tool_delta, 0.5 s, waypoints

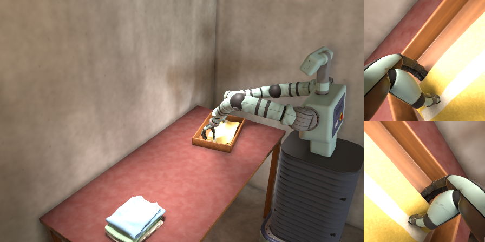R 240 1120 1937, 18 98 -7, -92 19 35, 39, tips 13 14 105, 18 67 105, 3 65 105. L 155 1120 1737, 17 98 -8, 89 -19 -42, 41, tips 13 -14 105, 18 -67 105, 3 -67 105. Base. Camera 1151, -1 50 87, 100 2 0

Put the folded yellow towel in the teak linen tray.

R499507493494500500517t500487499i500503500m500505500 L499493492506500500509t500505499i500498500m500497500
